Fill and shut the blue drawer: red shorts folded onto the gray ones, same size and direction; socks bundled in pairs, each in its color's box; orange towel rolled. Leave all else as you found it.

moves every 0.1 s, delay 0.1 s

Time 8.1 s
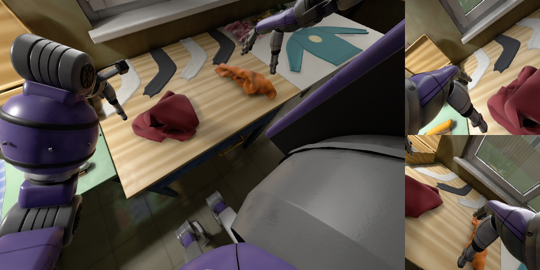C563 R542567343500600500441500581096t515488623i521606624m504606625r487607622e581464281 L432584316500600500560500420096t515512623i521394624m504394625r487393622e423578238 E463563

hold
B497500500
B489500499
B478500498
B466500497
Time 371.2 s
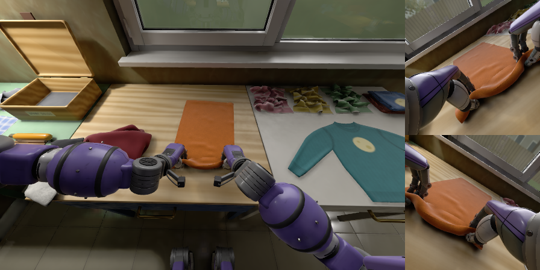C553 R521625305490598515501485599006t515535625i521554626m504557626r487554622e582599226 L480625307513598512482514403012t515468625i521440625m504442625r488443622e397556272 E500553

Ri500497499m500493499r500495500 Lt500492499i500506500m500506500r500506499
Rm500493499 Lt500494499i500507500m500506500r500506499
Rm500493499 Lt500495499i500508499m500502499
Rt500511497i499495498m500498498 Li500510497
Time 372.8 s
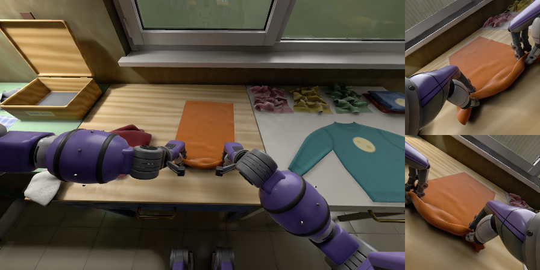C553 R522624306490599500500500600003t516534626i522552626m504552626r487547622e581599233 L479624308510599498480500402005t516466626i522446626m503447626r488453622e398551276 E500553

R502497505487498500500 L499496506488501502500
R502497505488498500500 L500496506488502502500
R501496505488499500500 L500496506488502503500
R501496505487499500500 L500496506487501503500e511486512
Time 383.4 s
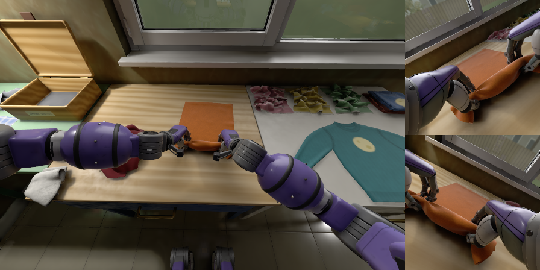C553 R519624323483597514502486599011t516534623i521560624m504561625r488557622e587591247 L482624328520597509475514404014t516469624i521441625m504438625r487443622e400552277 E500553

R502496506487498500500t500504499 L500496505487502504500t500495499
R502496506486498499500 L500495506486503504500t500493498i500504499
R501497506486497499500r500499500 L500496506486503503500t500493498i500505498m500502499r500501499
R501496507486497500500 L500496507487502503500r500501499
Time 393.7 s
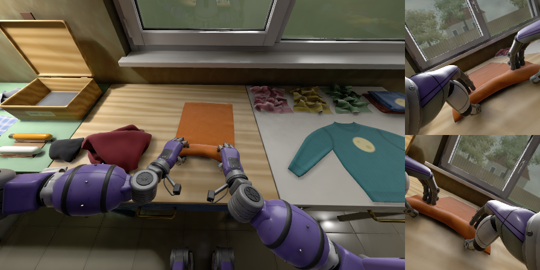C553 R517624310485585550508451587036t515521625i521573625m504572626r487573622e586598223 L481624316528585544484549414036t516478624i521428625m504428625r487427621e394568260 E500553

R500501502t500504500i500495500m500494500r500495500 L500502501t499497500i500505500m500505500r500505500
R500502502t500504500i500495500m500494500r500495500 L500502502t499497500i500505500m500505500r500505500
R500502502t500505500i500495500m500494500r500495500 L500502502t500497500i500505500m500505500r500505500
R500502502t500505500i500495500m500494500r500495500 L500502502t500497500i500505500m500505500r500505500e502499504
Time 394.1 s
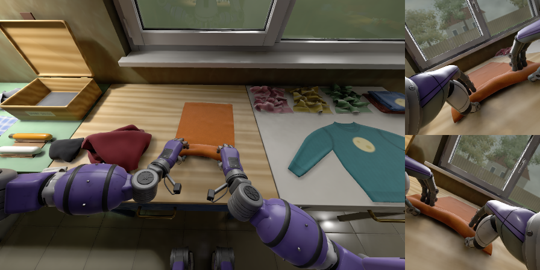C553 R517624311485585550508451587025t515526625i521567625m504565626r487566622e585598223 L481624317528585544484549414025t515474624i521434625m504434625r488433622e394568261 E500553

Rt500505500i500495500m500494500r500495500 L501502502t500497500i500505500m500505500r500505500
R501501502t499505500i500495500m500494500r500495500 L501502502t500497501i500506500m500505500r500505500
R501501503t499505500i500495500m500494500r500495500 L500502502t499497501i500506500m500505500r500505500
R501501503t500506500i500495500m500494500r500494500 L500502503t499496500i500506500m500505500r500505500
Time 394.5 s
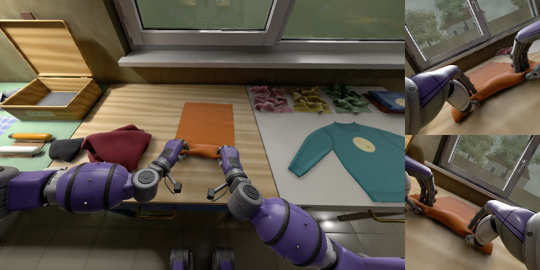C553 R517625311485585550508451587012t515532625i521560625m504558626r487560622e585598223 L481625318528585544485549414015t516470624i521440626m504440626r487439622e395568262 E500553

R500501502t500506500i500495500m500493499r500494500 Lt499494500i500507500m500506500r500505500
Rt500506500i500494500m500493499r500494500 Lt499494499i500508499m500506499r500506500
Rt499506500i500494500m500493499r500494499 Lt499493499i500509498m500507499r500506500
Rt499508499i500493499r500494499 Lt499497499i500506499m500508499r500507499
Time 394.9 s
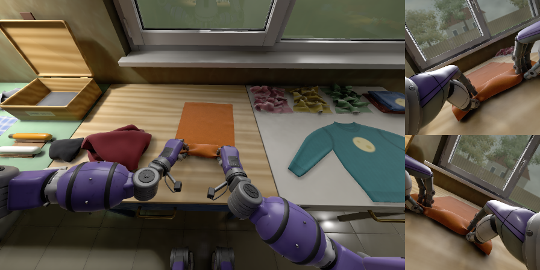C553 R517625312485585550508451587003t516536626i521555626m504552627r487553622e585598224 L481625318528585544484549414009t516468625i521445627m504444626r487444623e395568262 E500553

Rt499505499i500492498m501497499r500495500 Lt499494498m500503498r500508499
Rt500511497i499494498m501495497 L500503500t499489497i499507497m500504497
Rt500515495i499492497m501493497 Lt500483496i499509497m500505497
Rt500518494i498491496m500492496 Lr501505498
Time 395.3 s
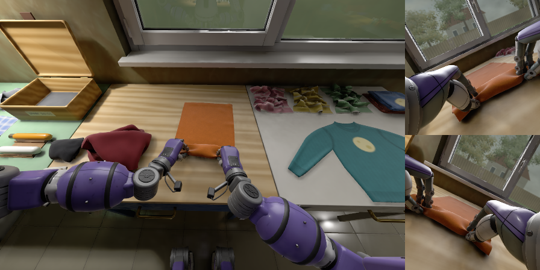C553 R517625312485585550508451587002t516536626i522554627m504552627r487548622e585598224 L481624319528585544484550415008t516469625i521447626m504445626r486449623e395568262 E500553

hold
Lt500484496i499509497m501506498
Ri500490497 Lt500484495
R501498502497500500500 L500500501496500501500t500483495i499510496
R502494504493499500500 L500496503492500502500m500506497
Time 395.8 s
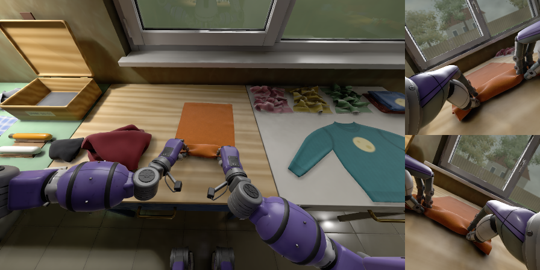C553 R517625312485585550508451587001t515536626i521554626m502551627r487548622e585598224 L481624319528585544484550415006t516468626i521447626m504446626r486450623e395568262 E500553

R502490507488498500500 L500492506488501503500
R502488508485498500500 L500489508486503504500
R501487509484497500500e505491532 L500487509485503504500
R501489510485497500500e503490533 L500489509485503504500
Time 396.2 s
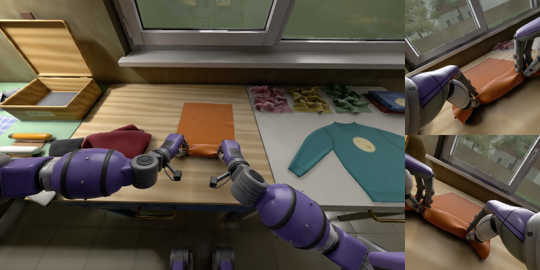C553 R518621314484592535506465594001t515536626i522553626m503551627r487547622e587596232 L481621320525592530480535408005t516467626i522448626m504447626r487453622e395561266 E500553

R502490511484497500500m502493497 L501490510485503504500
R502493511484497500500 L501492510485503504500e508473520
R501493512484497500500 L501493511484503504500i499509497
R501494513484497500500 L502494512484502504500
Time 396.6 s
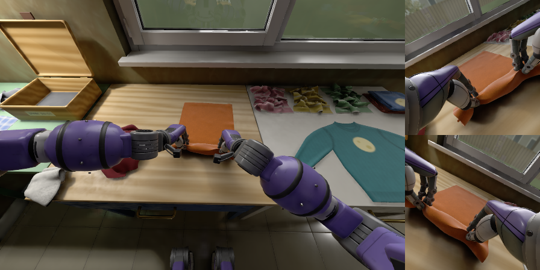C553 R518617318483598512502488599001t516536626i522553626m504551627r487547622e587592245 L481618324520598507475512404005t516467626i522448626m504447626r487454621e397550275 E500553

R501495514484497500500 L503495513484502504500
R501497514484497499500 L502497513485503504500
R501498514484497500500 L502498513485503504500
R502500515484497500500 L502500513484503505500
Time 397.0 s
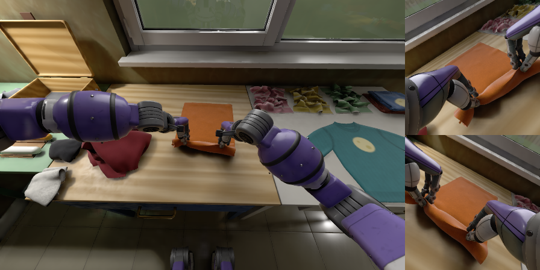C553 R519616322483598488497512599001t516535626i522553626m504551627r487547622e583588258 L482616328514598484471489405004t516468626i522449626m504448625r487454621e403541283 E500553

R502502515485497500500 L503502513484503505500
R502502515485498499500 L503502514485502504500
R501503515484498499500 L502503514485502504500e528500515
R501504515485497500500 L502505513485503504500e531503515
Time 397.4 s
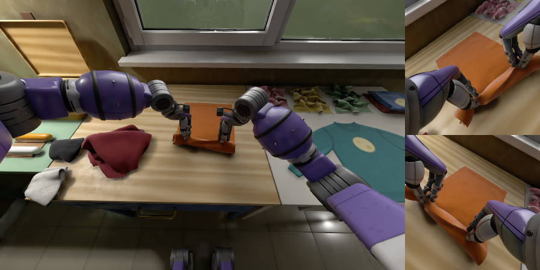C553 R520616328484592464493535593001t516535626i522552626m504550627r487547622e577584268 L483616333506592461469465412004t516468626i522449626m504448625r487454621e413539290 E500553

R501505514485497500500 L502505513485503504500
R502506513485498500500 L502506512485503504500
R501507512485498499500 L502507512486503504500
R501509512485497499500 L502509512486503505500
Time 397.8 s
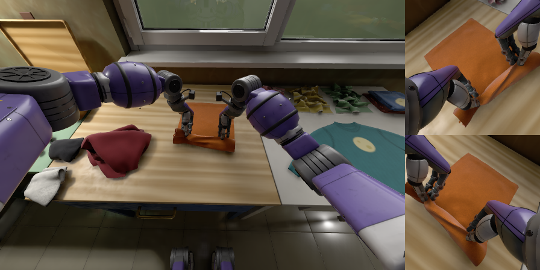C553 R520617333486580442489557582001t515535626i522552626m504550627r487547622e569578278 L484617338499581441468443424004t516468626i522449626m504448625r487454621e428541296 E500553

R501508510488497500500 L501508511488502504500
R501506507491498500500 L501506507491502503500
R501504503 L500503502496501502500
R500501501499500499500 L500501500499500501500
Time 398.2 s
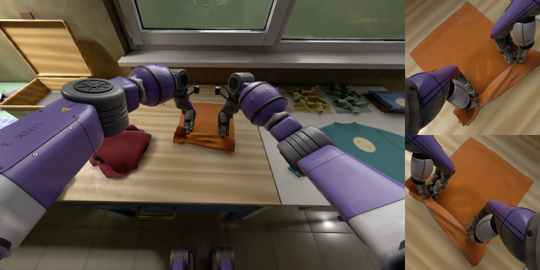C553 R520620337488568427486571569001t515535626i522552626m504550627r487547622e559570286 L484620342492568427469429437004t516468626i522449626m504448625r487454621e451548297 E500553

hold
hold
hold
hold
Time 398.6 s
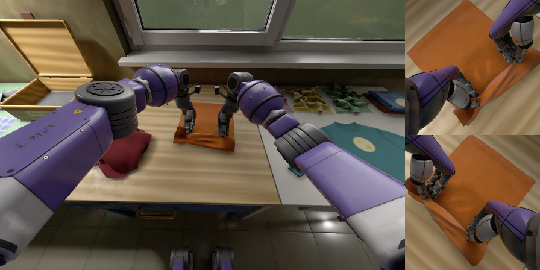C553 R520620337489567427487572568001t515535626i522552626m504550627r487547622e558570287 L484621342492567426469428438004t516468626i522449626m504448625r487454621e453549297 E500553

L499500501
hold
hold
R501501503 L500501501
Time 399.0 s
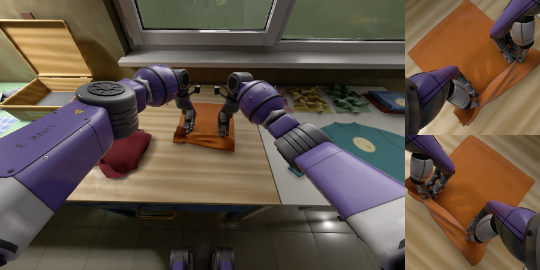C553 R520620337489567427487572568001t515535626i522552626m504550627r487547622e558570287 L484621342492567426469428438004t516468626i522449626m504448625r487454621e453549297 E500553

R501502506 L500501502
R501502508 L500502502
R501503507 L500502502
hold
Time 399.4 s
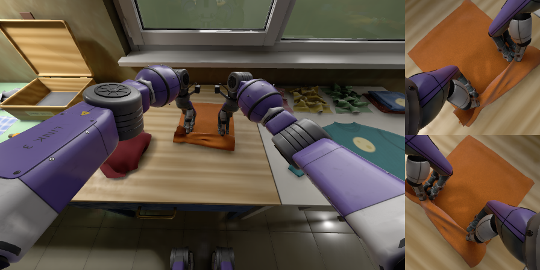C553 R521621340489567427487572568001t515535626i522552626m504550627r487547622e556568288 L484621343492567426470428438004t516468626i522449626m504448625r487454621e456550297 E500553

hold
R500500500
hold
R500500501501500500500t501518494 Lt500484495
R500497501505501500500t500509497i499500499m500502499r499507501 L499498502504499499500t499491497i499500499m500496500r499493501
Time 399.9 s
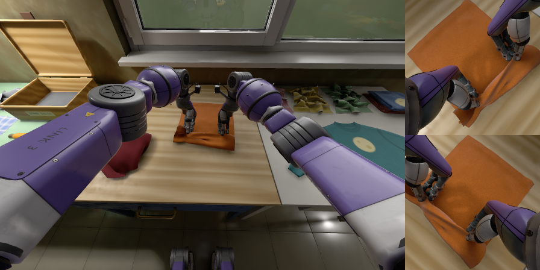C553 R521621340489567427487572568001t515535626i522552626m504550627r487547622e555567289 L484621343492567426469428438004t516468626i522449626m504448625r487454621e458550297 E500553

R501495501509502500500t500494499i500514501m500514500r499519501 L499495502509498498500t499505499i499486501m500488500r499480502
R501493501511502501500t499482499i499521500m500523500r498527500 L498493501512498497500t499515499i499477500m500477501r498470502
R501493501514502501500t500480499m500519500r500520499 L499492501514498496500t499517499i499480499m500481500r501481500
R501492501516503500500t500487499i500512499m500512499r502510499 L500491501516497495500i500486499m500488500r502492498e457482495
